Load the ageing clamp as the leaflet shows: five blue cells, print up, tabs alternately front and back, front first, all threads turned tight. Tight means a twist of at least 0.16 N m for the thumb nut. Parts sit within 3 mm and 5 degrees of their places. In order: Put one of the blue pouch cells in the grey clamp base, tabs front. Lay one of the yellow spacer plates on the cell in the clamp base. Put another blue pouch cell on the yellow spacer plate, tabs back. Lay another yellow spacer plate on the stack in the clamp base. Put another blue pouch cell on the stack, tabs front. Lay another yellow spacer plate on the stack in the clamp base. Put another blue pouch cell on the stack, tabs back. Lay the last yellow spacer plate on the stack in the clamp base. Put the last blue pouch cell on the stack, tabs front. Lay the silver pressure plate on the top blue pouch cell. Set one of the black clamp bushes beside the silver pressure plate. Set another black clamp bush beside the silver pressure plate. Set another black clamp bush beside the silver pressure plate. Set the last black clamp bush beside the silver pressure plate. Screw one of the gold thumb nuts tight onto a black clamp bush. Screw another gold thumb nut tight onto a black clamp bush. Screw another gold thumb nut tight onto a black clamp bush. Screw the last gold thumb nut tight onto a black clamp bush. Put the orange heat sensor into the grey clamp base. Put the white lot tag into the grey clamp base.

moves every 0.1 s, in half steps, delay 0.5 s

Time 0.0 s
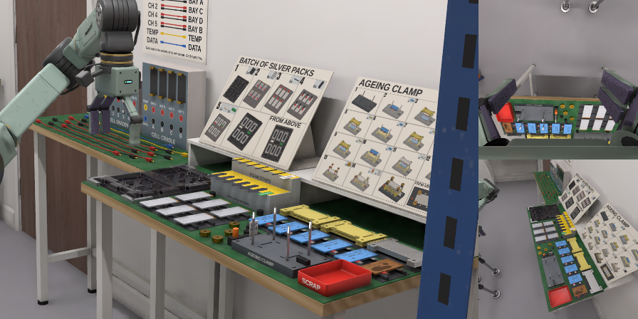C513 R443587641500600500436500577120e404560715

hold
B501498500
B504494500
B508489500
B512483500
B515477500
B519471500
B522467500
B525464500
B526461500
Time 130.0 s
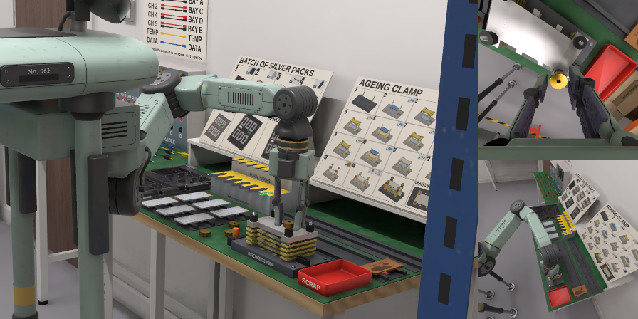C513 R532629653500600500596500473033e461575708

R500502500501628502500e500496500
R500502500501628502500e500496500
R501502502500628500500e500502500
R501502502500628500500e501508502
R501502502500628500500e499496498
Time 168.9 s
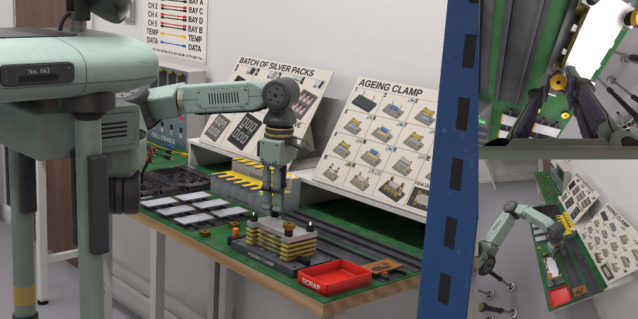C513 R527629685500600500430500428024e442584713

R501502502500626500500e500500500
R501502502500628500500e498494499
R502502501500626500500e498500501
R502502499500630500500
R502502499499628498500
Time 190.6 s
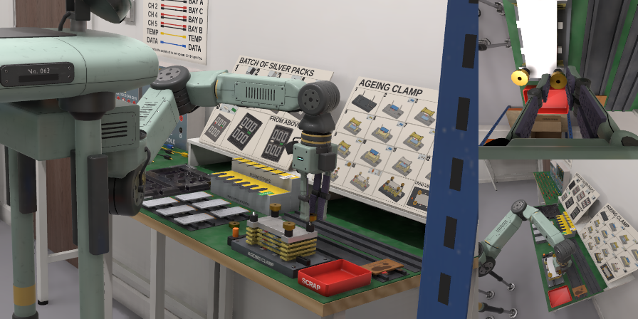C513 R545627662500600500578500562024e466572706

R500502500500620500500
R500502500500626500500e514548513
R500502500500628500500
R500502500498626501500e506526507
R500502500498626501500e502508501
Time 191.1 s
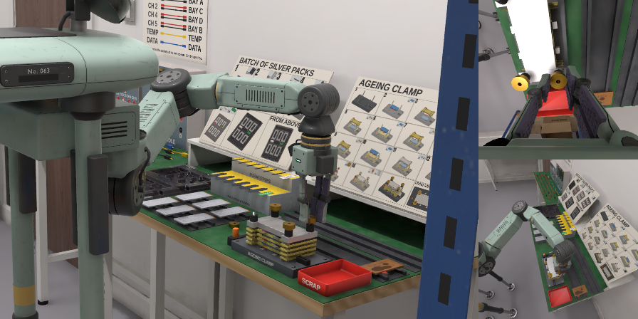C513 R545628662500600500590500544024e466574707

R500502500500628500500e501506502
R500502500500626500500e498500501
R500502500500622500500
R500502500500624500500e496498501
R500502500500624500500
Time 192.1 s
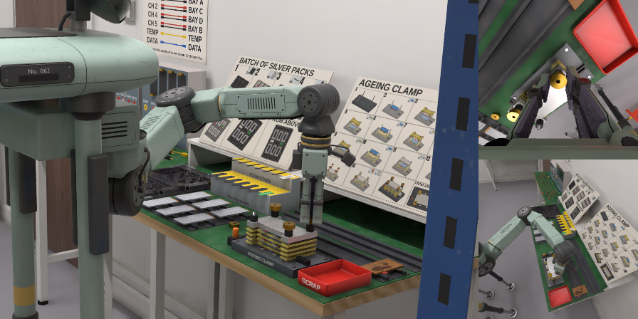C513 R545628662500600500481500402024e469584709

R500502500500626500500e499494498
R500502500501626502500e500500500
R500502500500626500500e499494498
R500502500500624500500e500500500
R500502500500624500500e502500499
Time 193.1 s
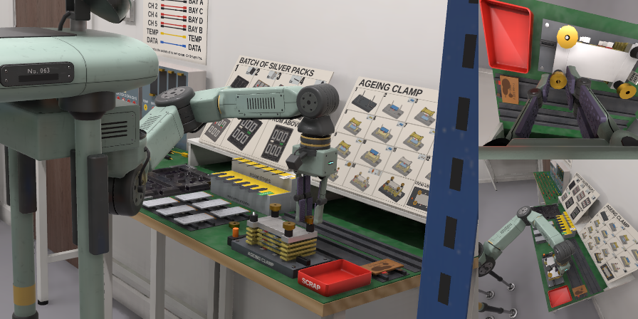C513 R545629662500600500442500582024e469584709

R500502500500530500500
hold
hold
R500500500500500500500
hold
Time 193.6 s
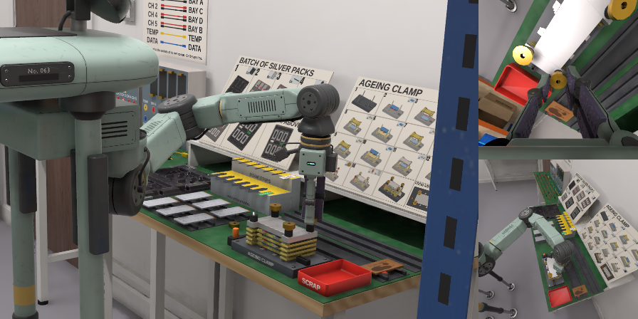C513 R545629662500600500533500594024e471588710

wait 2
R500502500500450500510
R500502500500400500508
R500502500500376500500
R500500500500374500500
R500500500500378500500
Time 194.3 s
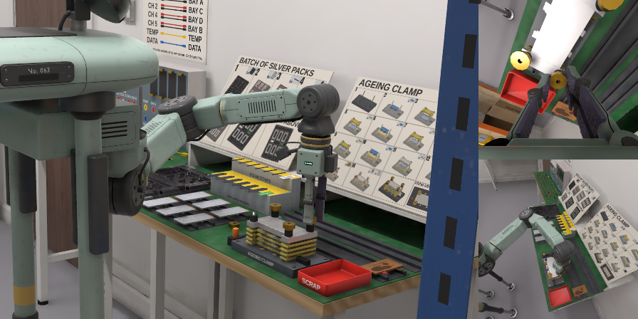C513 R545629662500600500538500592024e471589710

R500500500500374500500
R500500500500374500500e484452488
R500498500500376500500e492476494
R500498500500376500500e495488497
R500500500499376498500e501506502
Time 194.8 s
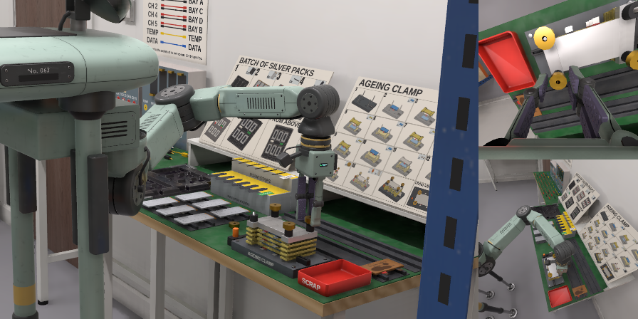C513 R545629662500600500453500588032e469583709

R500500500500376500500e498496499
R500500500500376500500e501506502
R500500500500374500500e499496498
R500500500500376500500e501506502
R500500500500376500500e498494499
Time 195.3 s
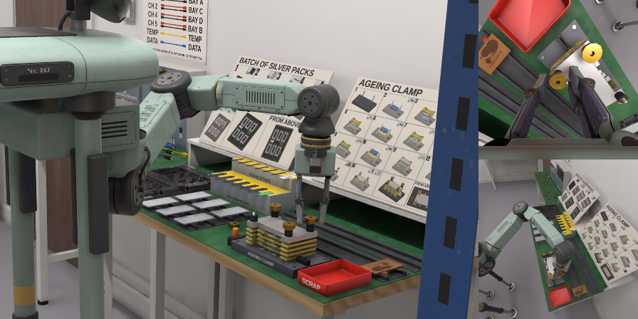C513 R545629662500600500400500496032e467575707

R502500499500376500500e501504502
R500500500500374500500e499494498
R500500500500376500500e501506502
R500500500500374500500e498494499
R500500500500376500500e502504501
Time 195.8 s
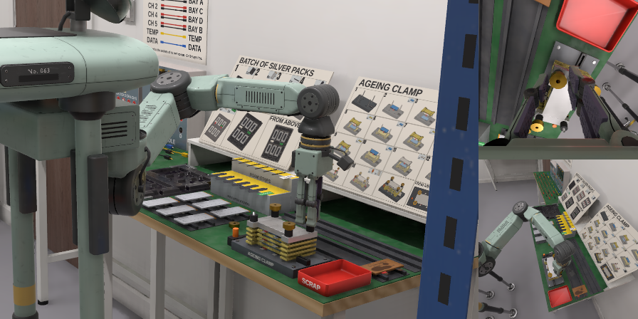C513 R544629662500600500458500409032e466575707

R500500500500376500500e499494498
R500502500500374500500e502506501
R500500500501374502500e502500499
R500500500500392500486e507514502
R500500500500474500500
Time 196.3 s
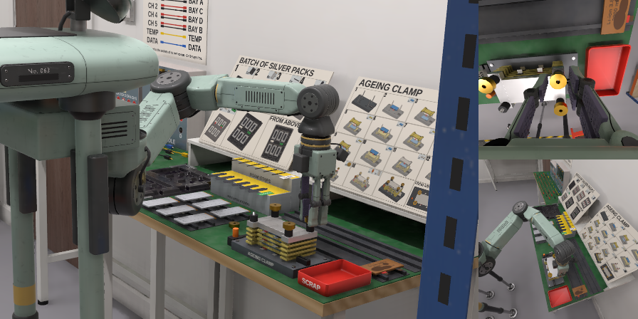C513 R545629662500600500562500422032e466575707

R500502500500564500500e511542511
R501500502500616500500
R502500499500628500500
R502500499500630500492e505514503
R502500499500628500500
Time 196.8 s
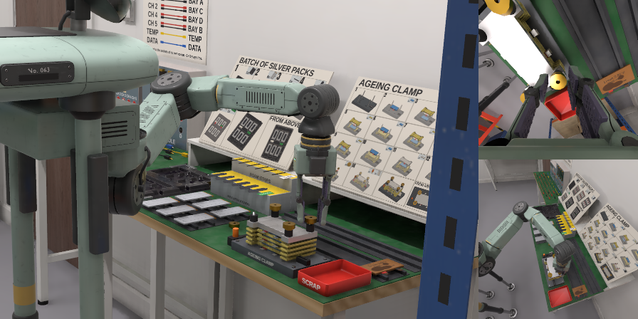C513 R544629662500600500600500507026e467577708

R502500499500628500500e496496501
R500500500500628500500e498498501
R500500500500628500500e498498501
R500500500498626501500e498500501
R499500498498626501500e502502499
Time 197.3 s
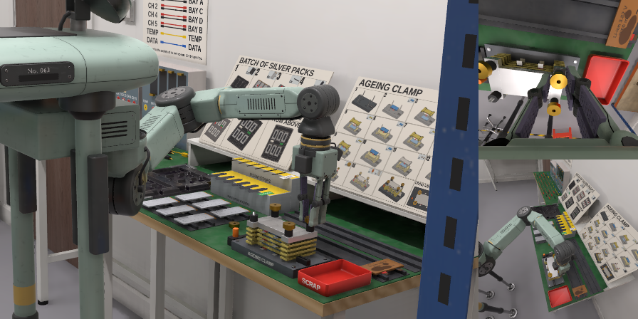C513 R544629662500600500563500423024e469584709

R499500498500626500500e499494498
R499500498500626500500
R499500498500624500500e498498501
R499500498500628500500e500500500
R498500499500628500500e498494499
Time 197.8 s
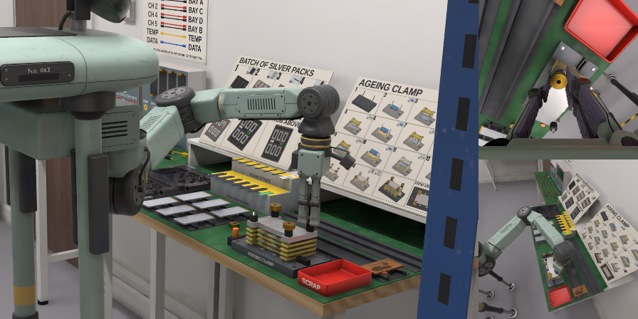C513 R545629662500600500457500410024e469584709

R498500501500628500500e498500501
R498500501500626500500e500502500
R498500501500628500500e500500500
R498500501501626502500e502506501
R498500501501626502500e499492498
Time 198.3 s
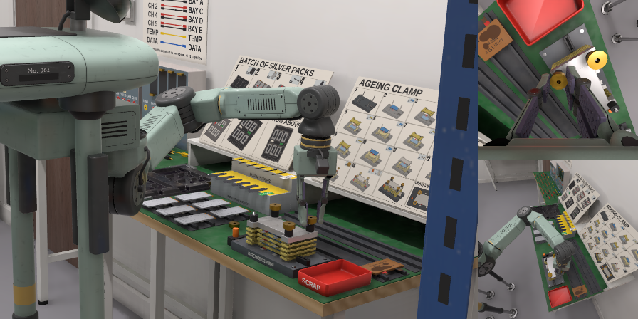C513 R545629662500600500401500511024e469584709

R498500501500624500500
R499500502500626500500e505518503
R499500502500620500500
R501500502500578500500
R501500502500530500500
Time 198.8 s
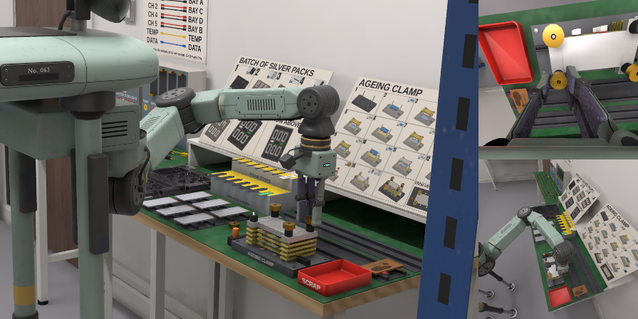C513 R545629662500600500457500591024e469584709

hold
hold
R501500502500450500510
R501500502500400500509
R501500502500376500500
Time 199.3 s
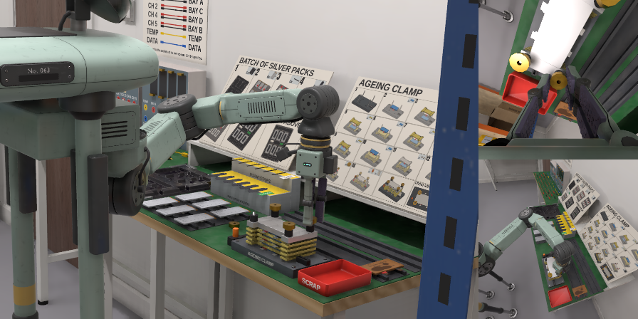C513 R545629662500600500544500590024e471588710

R500500500500370500500
R500500500500374500500
R500498500500374500500
R500500500500376500500
R500500500500374500500e495482495
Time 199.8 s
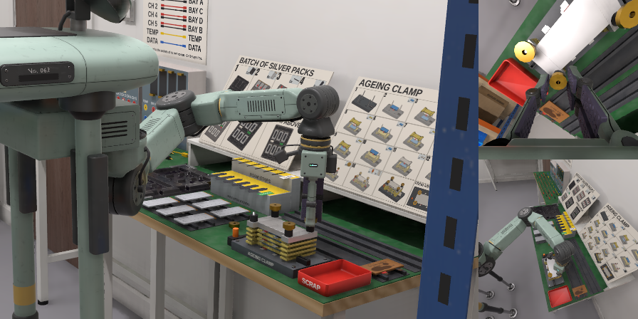C513 R545629662500600500502500600032e470586710

R500500500500374500500
R500500500500374500500e500500500
R500498500500374500500e501510504
R500500500500372500500e501512504
R500500500500372500500e498500501
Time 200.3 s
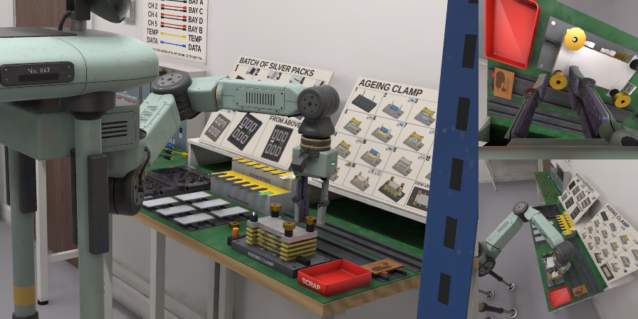C513 R545629662500600501411500545033e467576707

R500500500500374500500e498500501
R500500500500372500500e498500501
R500500500500374500500e500500500
R500500500502372499500e500500500
R500500500502376499500e500500500
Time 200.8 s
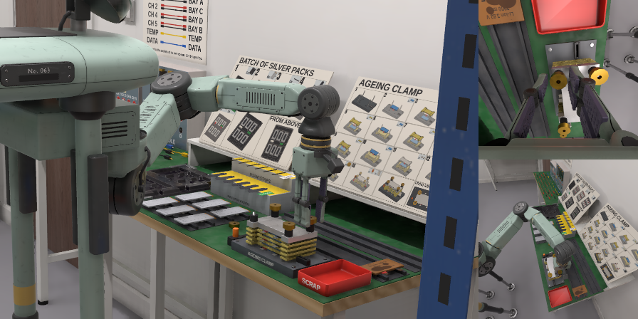C513 R545629662499600500428500430033e467575707

R500500500500374500500e500500500
R500500500500376500500e500500500
R500500500500374500500e500500500
R499500498500372500500e500500500
R500500500500374500500e500498500
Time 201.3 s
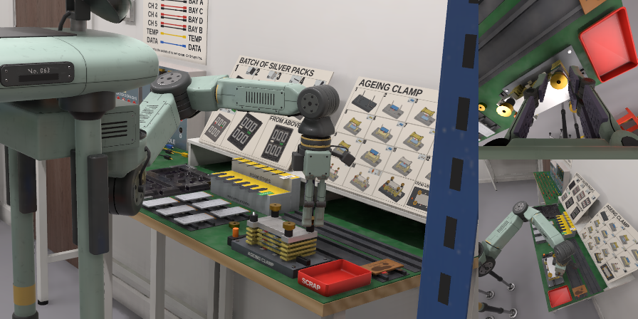C513 R545629662500600500522500402033e466575707

R500500500500390500485e502506501
R500500500500474500500
R500500500500564500500
R500500500500616500500
R500502500500626500500e515546510
